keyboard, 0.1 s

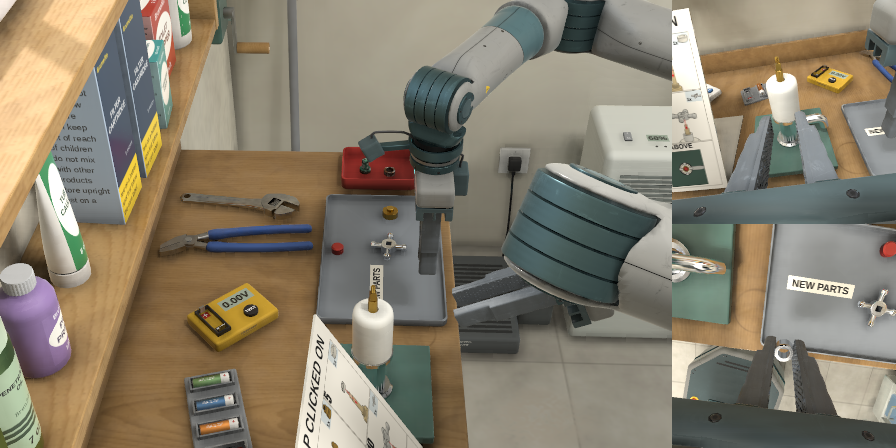R 120 834 962, 0 100 0, 5 0 100, 20. L 149 765 795, -91 42 4, 4 0 100, 26. Base. Camera 1775, -1 62 78, 100 1 0

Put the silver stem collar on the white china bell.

R> a7 r20 s13 x20
